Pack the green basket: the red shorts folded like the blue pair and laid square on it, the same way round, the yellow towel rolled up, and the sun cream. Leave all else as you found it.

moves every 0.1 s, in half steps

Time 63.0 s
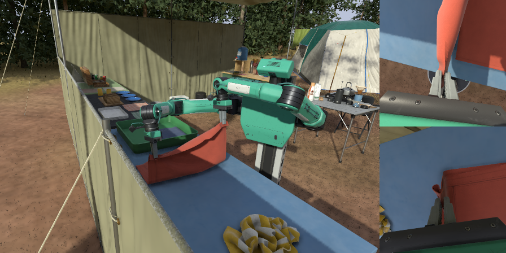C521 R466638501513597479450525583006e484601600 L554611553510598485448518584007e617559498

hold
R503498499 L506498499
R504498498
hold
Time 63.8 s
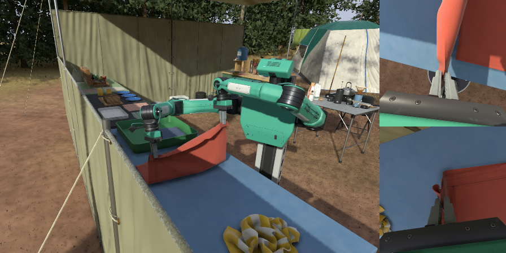C521 R466639500513597479450525583006e484601600 L554611553509598485448518584007e617559498

R504496498 L507498497 B499498500
R506496494 L506498494 B499497500
R506498494 L505498496 B499496500
R507498493 L507498493 B498496500
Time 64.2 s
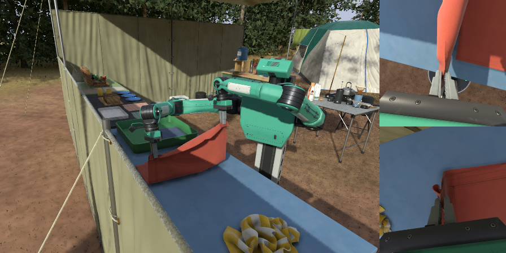C521 R466638500513597479450525583006e484601600 L554611553509598485449518584007e617559498

R509498489 L509498489 B497495500
R512496489 L512498489 B497493500
R511496488497500501500 L513498487 B497492500
R509498487 L512498486 B496492500
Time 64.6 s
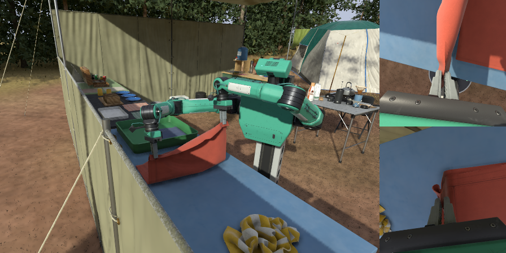C521 R466638500513597478450525583006e483601601 L554611553509598485448518584007e618559498

R513498484500500500500 L513498484 B496491500
R518496481 L517496482 B495490500
R515496481 L515498481 B495490500
R515496481 L516498479 B495489500
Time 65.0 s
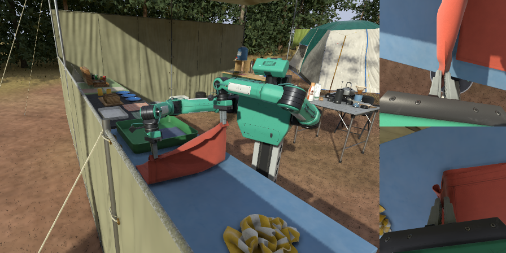C521 R466639500513597479450525583006e482601601 L554611553509598485448518584007e618559499

R517496478 L517498478 B495487500
R516498477 L517498478 B494487500
R516498477 L518498476 B494487500
R521496476 L521498476 B494487500
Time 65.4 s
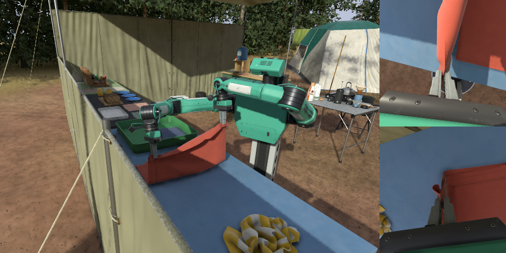C521 R466639500513597478450525583006e481601601 L554611553509598485449518584007e620560500

R521496473 L521498473 B493486500
R518498473 L519498475 B493485500
R519498475 L519496475 B493485500
R519498475 L519498475 B493485500
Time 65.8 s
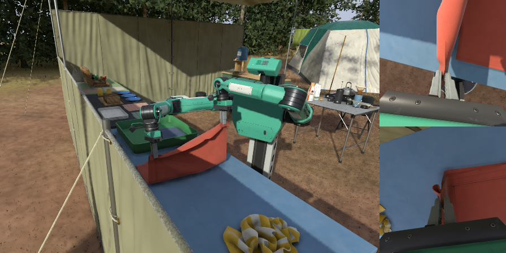C521 R466638500513597478450525583006e480600601 L554611553509598485449518584007e621561502

R522498471 L523498470e527500482 B493484500
R522496471 L522498471 B493484500
R519498472 L521498473 B493484500
R521498473 L519498475 B493485500
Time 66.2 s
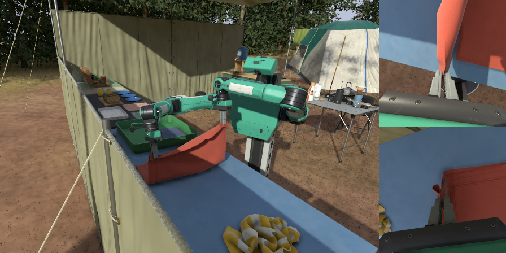C521 R466639500513597478450525583006e479600602 L554611553509598485449518584007e623561505

R522496471 L522496471 B493485500
R521496473 L522498471 B493485500
R519498475 L521498473 B493485500
R519498475 L519498475 B493485500
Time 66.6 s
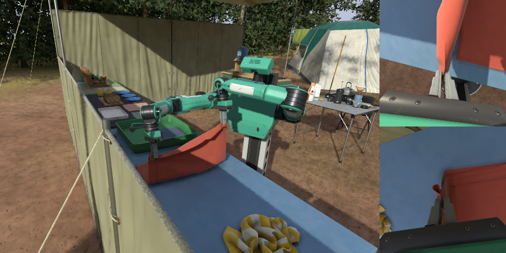C521 R466639500513597479450525583006e480599602 L554611553509598485448518584007e625562507

R519496475 L518498476 B494485500
R519496475 L519498475 B494486500
R518498476 L519498475 B494486500
R517498478 L519498479 B494487500
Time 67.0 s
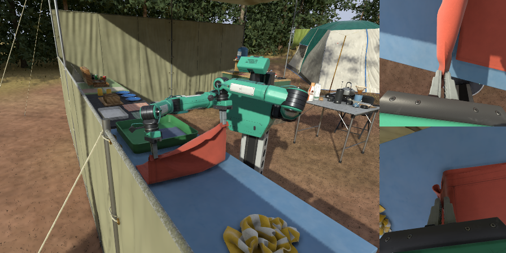C521 R466639500513597479450525583006e481598602 L554611553509598485448518584007e627564510

R516496479 L516498479 B494488501
R516498479 L516498479 B494488500
R516498479 L517498478 B495488500
R514498483 L514498483 B495489500
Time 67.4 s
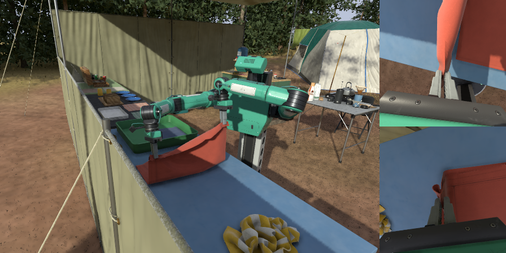C521 R466638500513597478450525583006e483597601 L554611553509598485448518584007e628565513

R513498484 L513498484 B496491500
R512498486 L513498484 B496491500
R512496486 L512498486 B496492500
R509498489 L509498489 B497493500
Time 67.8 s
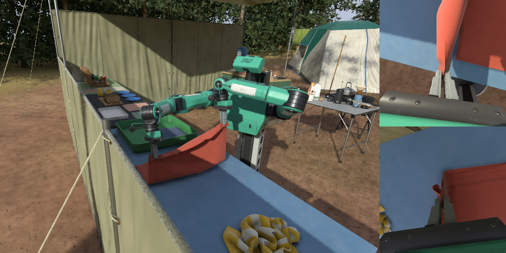C521 R466639500513597478450525583006e485597601 L554611553509598485448518584007e630566515

R510498492 L510496492 B497494500
R509498494 L508498491e510498499 B497495500
R508498496 L507498493 B498496500
R507496497 L507496497 B499496500
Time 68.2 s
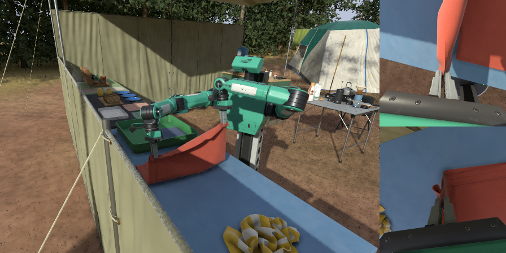C521 R466638500513597478450525583006e487596601 L554611553509598485448518584007e631565517

R504498498 L504498498
R502498501 L503498499 B499499500
hold
L503498502
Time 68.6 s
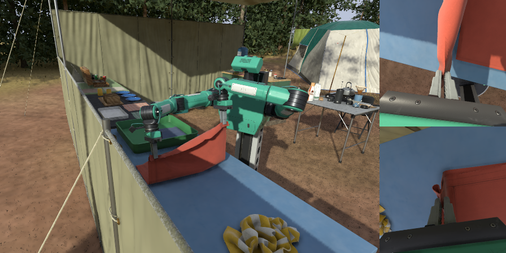C521 R466639500513597478450525583006e487596601 L554611553509598485448518584007e631565518

hold
hold
R502498504
hold
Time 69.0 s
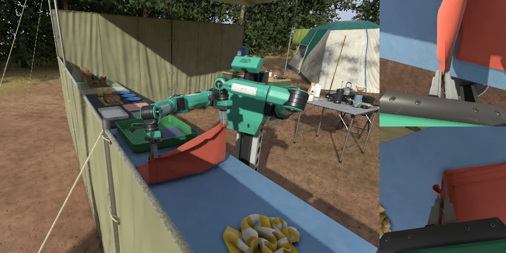C521 R466638500513597478450525583006e487596601 L554611553509598485448518584007e631565518

hold
hold
hold
hold
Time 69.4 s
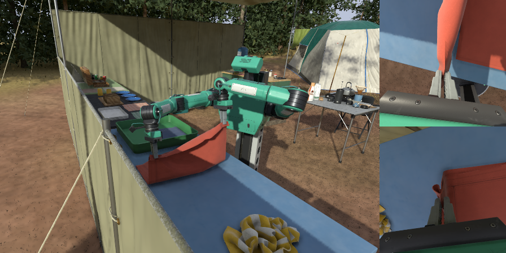C521 R466638500513597478450525583006e487596601 L554611553509598485448518584007e631565518

hold
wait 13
R498498511498500499500 L492498516498500499500e488482511
R494498520495500497500 L482500531497500498500e473464523
R486500532491500496500 L469502549495500497500e455468528
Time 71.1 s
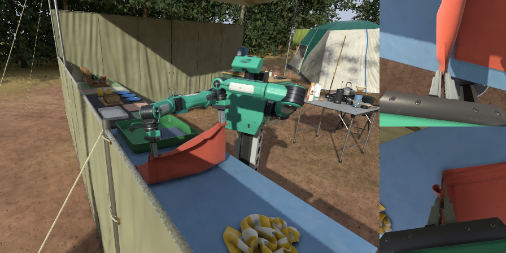C521 R465638502514596476450528582006e484597604 L552611557510598483449520583007e628561520

R480502537489500495500 L464508560495502497500e438484528
R480504537488500492500 L463514562495502497500e432494529
R484504535488500492500 L462516561495500497500
R484508535488500492500 L464518560494500498500
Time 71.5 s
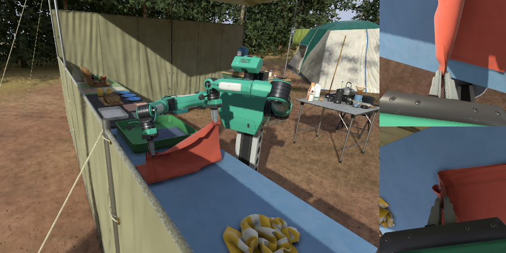C521 R461640510519593468452537579006e472602616 L543615570513597479450525583007e614558527

R484508535488500492500 L466522559494500498500
R483512532487500491500 L468528555495500497500
R484516530487500491500 L469534554495500497500
R486522529488500492500 L470540552495500497500
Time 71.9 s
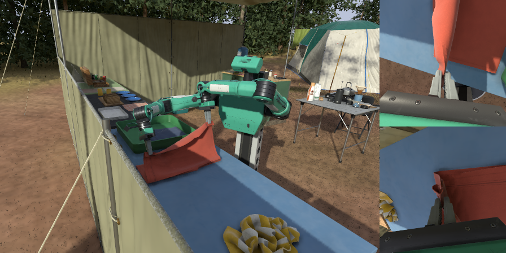C521 R457644517524588459454548575006e464608628 L535622583516596475450529582007e600559536

R487522527488500492500 L474544550495500497500
R488524526487500491500 L476546547494500498500e446514538
R486526524486500493500 L477548545492500497500e448514542
R488526526486500493500 L476548544492500497500
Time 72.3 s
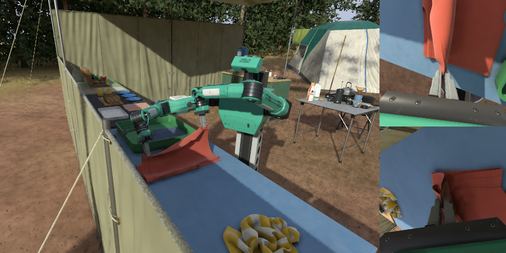C521 R454650522529582451457557570006e460615638 L530633593519594470451535580007e587562545

R489526524485500490500 L477552542495502497500
R488528521485500490500 L479554539495500497500
R489530519486500493500 L480556537492500497500
R491530521486500493500 L481558535
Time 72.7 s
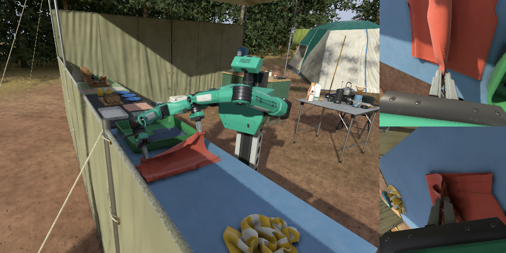C521 R451657527535574442461567563006e457623647 L524645601521592466453540578007e576569554

R490532522487500491500 L482560534498500499500
R491536518487500491500 L486562529
R491538518488502492500 L488564526
R493530514492502494500 L492552519e481564504
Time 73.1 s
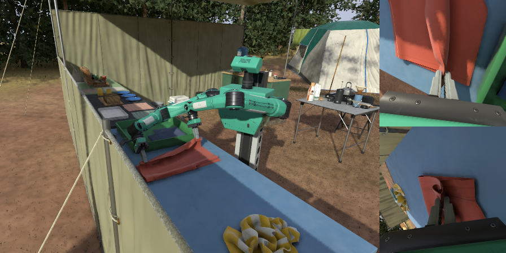C521 R448665531539566436466575557006e457630654 L521659607522591465453541578007e569578560

R498518511493500496500 L497534512499500502500e487580491
R499508504 L501516506e494556491
Le498518499
L503498502
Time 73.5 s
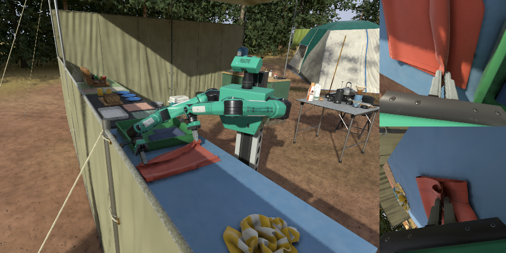C521 R448667532540564434467577555006e458633655 L520662608521591465452541578007e568588559

hold
L502498501
hold
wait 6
R504496501499500502509 L503498499500500500508
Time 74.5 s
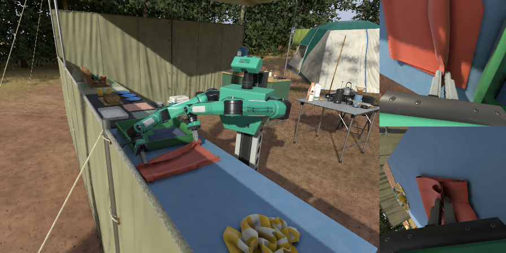C521 R448667532540564434467577555006e458633655 L520662608521591465452541578007e568588559

hold
R502496501500500500507 L503496502500502500508
hold
R499494504502500501507 L502494501502500501503
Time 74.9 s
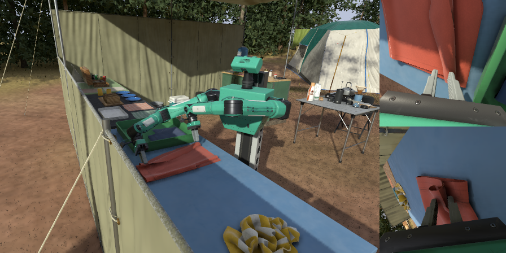C521 R448667532540564434467577555022e458633656 L520662609521591465453541578022e568588559

R487488527507500504500 L498480506e498510499
R472480549513500509505 L496466514e496530499
R473472552517500511500 L494462516e494536501
R484466542520500513503 L496462514503500502504e499522497
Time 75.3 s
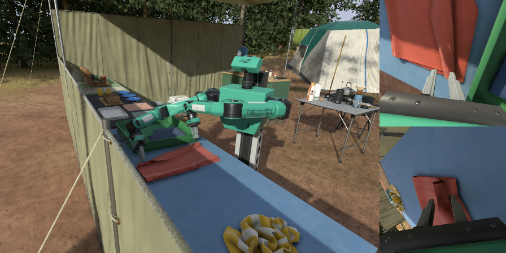C521 R443663540536571440463570561034e455628660 L519656611521592466453540579025e567592559

R493460532524498514500 L495464511507500504500e501496498
R498456525526498515500 L495468511510500507500e504472498
R501454520526500515500 L496472509512500508500e509462494
R502454518523500516503 L496474509512500508500e511470491
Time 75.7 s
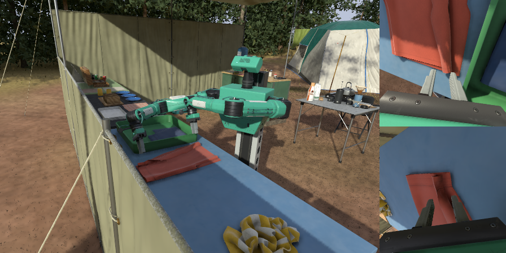C521 R441655546528585454456553572037e453618659 L517649613517595472451532581029e568588558

R503462514518500512500 L499478509510500507500e509486489
R502472508513500509500 L500486507508500506500
R502486504508500506500 L501494503
hold
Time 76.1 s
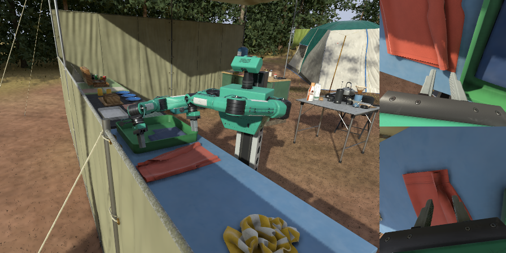C521 R441649548521591464453542577040e453613657 L517646614513597478450526583029e570586556

hold
R508494503503504499504 L512494482503506499503
R513492502507508500510 L525490459506512502508
R521488502512512501500 L536488435509518501500
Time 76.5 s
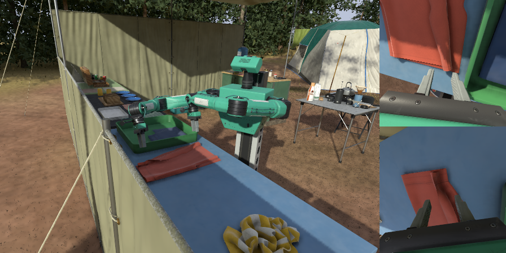C521 R442648548520592466455540580050e453612656 L519646610512597479454524585037e573586551

R526488505514516500507 L542484422512522501505
R529490507514520500500 L543484418512526501500
R529488507514522500506 L541484417512528501504
R530488508514522500500 L541486417510528499500e575506435
